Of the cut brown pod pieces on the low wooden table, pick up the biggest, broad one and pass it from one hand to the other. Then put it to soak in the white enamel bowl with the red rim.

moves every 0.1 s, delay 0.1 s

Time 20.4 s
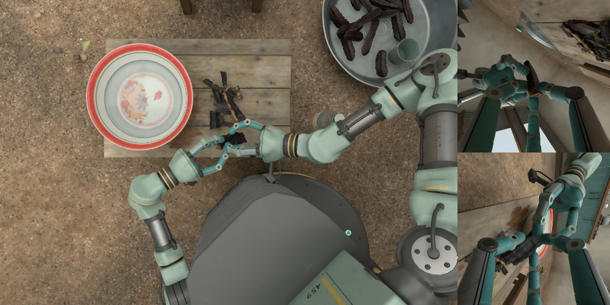C591 R501730252412547505464425555032t500475647i518510645m476513647e604668283 L493730251582518554459585533021t500519647i517489646m486492646e471712154

Lt500497499i497503499m501501499
Lt500492497i492506496m506504496
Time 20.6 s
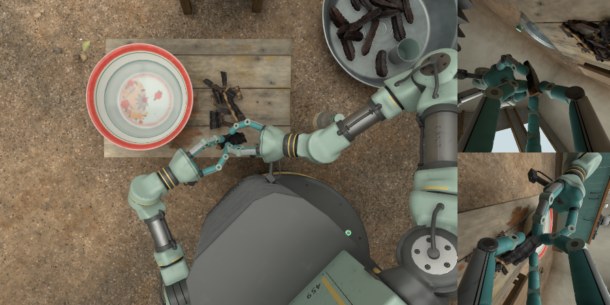C591 R501730252412547505464425555032t500475647i518510645m476513647e604668283 L493730251582518554459585533021t500519647i517490646m485491646e471712154

Lt500490496i489507495m510506495
hold
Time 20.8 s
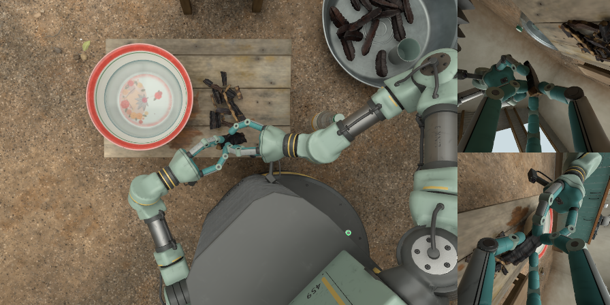C591 R501730252412547505464425555032t500475647i518510645m477513647e604668283 L493730251582518554459585533015t500517646i513491645m488492645e471712154

Li494506497
Lt500494498i500504500m503503498
Li501504500m503504498
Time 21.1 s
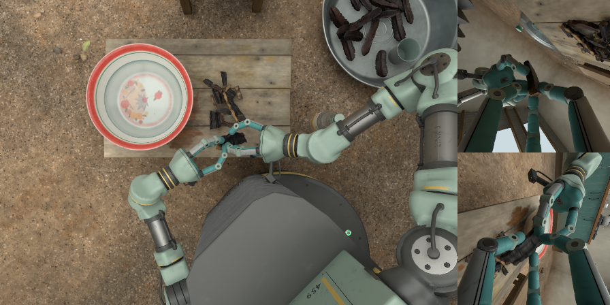C591 R501730252412546505464425555032t500475647i518510645m477513646e604668283 L493730251582518554459585533014t500517647i511491645m488492645e471712154

Lt500494497
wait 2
R500498499t500502499m502497499
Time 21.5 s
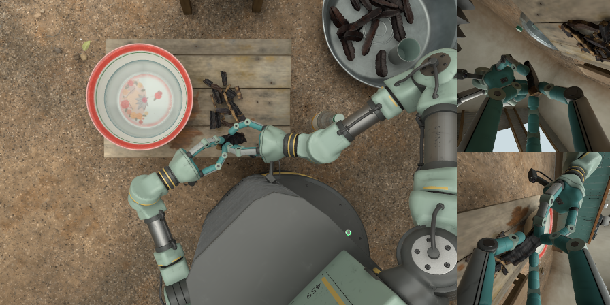C591 R501730252412547505464425555032t500475647i518510645m477513646e604668283 L493730251582518554459585533014t500517646i511491645m488492645e471712154

Rt500501500m501500500
R501497499t500499500i501501500m499501500
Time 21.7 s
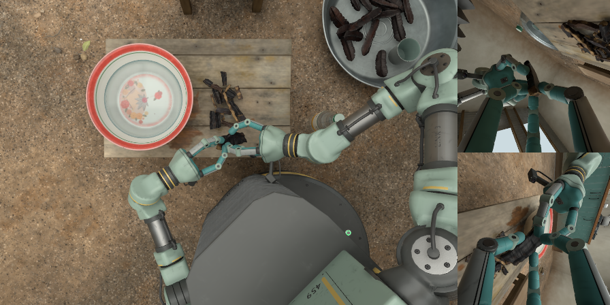C591 R501730252412546505464425555033t500474647i518510645m477514647e604668283 L493730251582518554459585533014t500517646i511491645m488492645e471712154

R503497499t500497500i503502500m497501500
R509494499t500496500i504502500m496502500
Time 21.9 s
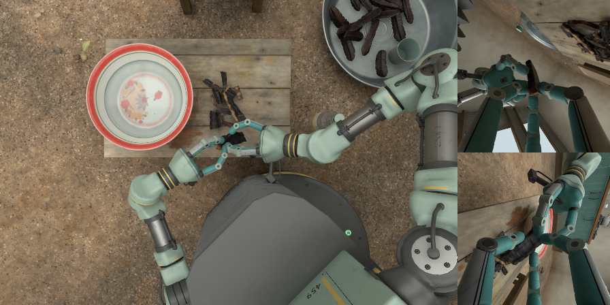C591 R502730252412546505464425555035t500473647i519511645m476514647e604668283 L493730251582518554459585533014t500517646i512492645m489492645e471712154

R517490498t500492500i509505501m493504500 L499498500499499500500t500493497i500504499m502505498
R527484498501501500500t500491500i512507501m493504500 L494497502497497500500
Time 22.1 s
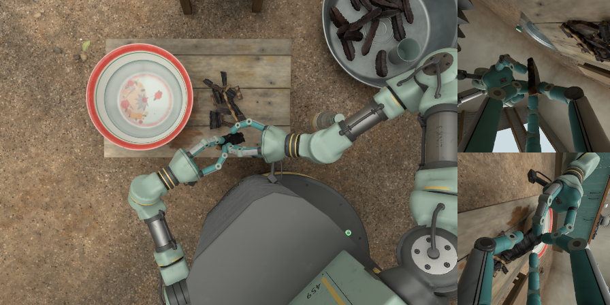C591 R504729252412546505464425555042t500469647i522513645m473516647e607667282 L493730251582518554459585533014t500517646i513492645m489492645e471712154

R535478500 L486495504495493499500
R537473506500504500500i507504501m497502500 L474493509491486499500
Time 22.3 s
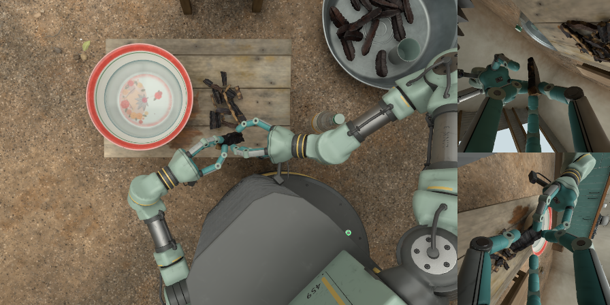C591 R509725252412546506464424555055t500464647i529517646m469518647e612663282 L491730252580520556458586529014t500517646i513492645m489492645e471712154

R533470512500507500500 L464491513486481498500
R525473514500508500500 L456489517483476498500
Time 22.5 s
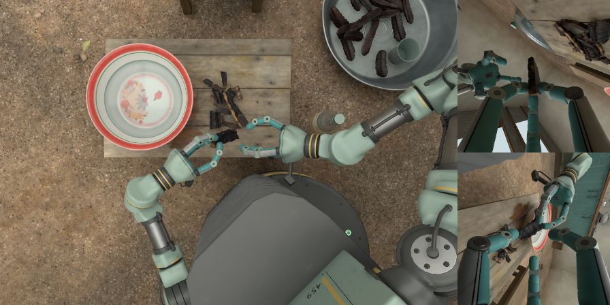C591 R517719254412547510467425556058t500462647i532519646m468519647e619658281 L484729255573525564457589515014t500517646i513492645m489492645e471712153

R517479513500507500500 L452489518481474498500i499503499m501506498
R509487509 L450490519481473498500
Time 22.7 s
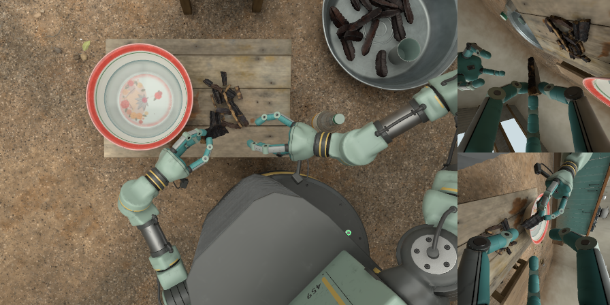C591 R519717256413547513468425557059t500462647i532519647m467519647e623654280 L477728257565530570456590503014t500517646i513492645m489492645e470712153

L449493520480472497500e497494512
L449497520480472497500e497492517
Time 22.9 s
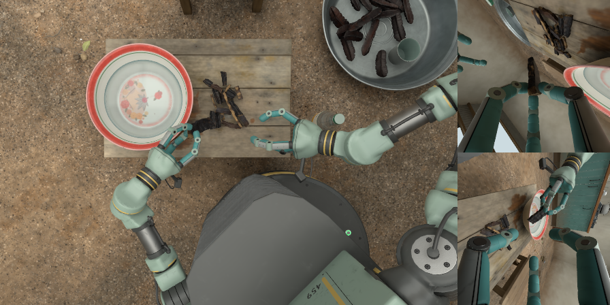C591 R520715258413547514469425558059t500462647i532519647m467519647e624653279 L466727262551539576460590481015t500517646i513492645m488493645e469711154

L449500521480472497500e495490520
L449505520480472498500t500492496i498504498m502506497e485487518
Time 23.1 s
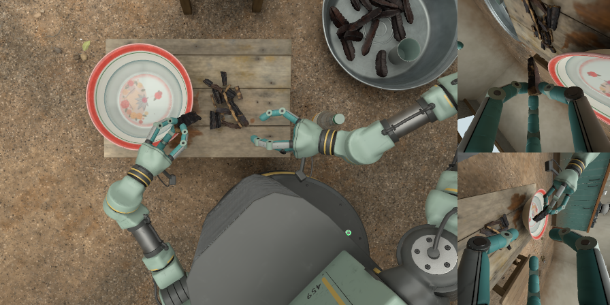C591 R520715258413547514469425558059t500462647i532519647m467519647e624653279 L457727265540548579465587465015t500517646i513492645m488493645e469710158

L449508521480472498500t500491496i497505498m503507497e476482517
L450511521480473498500t500490495i496505497m504508496e469476518
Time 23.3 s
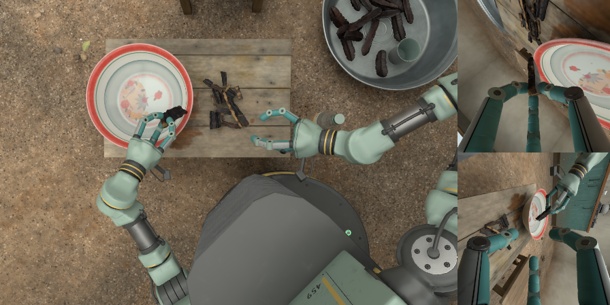C591 R520715258413547514469425558059t500462647i532519647m467519647e624653279 L451729268531554578471584453014t500517646i513492645m488493645e465707161

L451512520481474498500t500491496e467472521
L459518519484477498500e473472522
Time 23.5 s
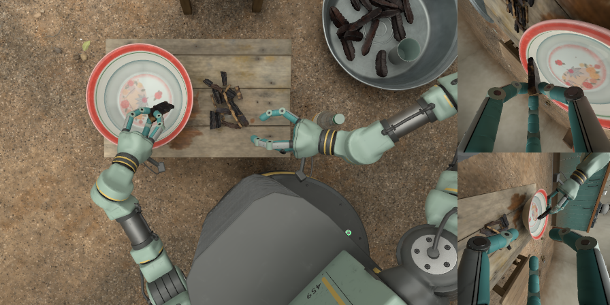C591 R520715258413547514469425558059t500462647i532519647m467519647e624653279 L442731272520563575480578440014t500516646i512492645m488493645e460702164

L469524517488482499500i497505498e481475522
L482529514493489499500e490481520
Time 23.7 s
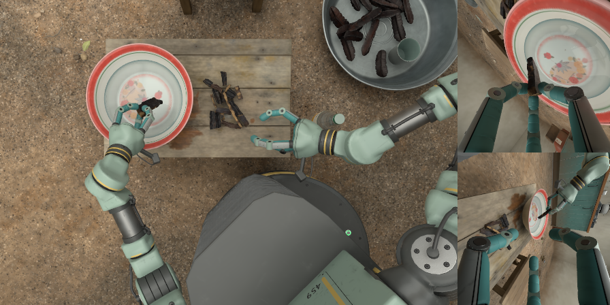C591 R520715258413547514469425558059t500462647i532519647m467519647e624653279 L436736275512569572488573432014t500516646i512492645m488493645e456698168

L491531511e496486517
L498528508e500490514
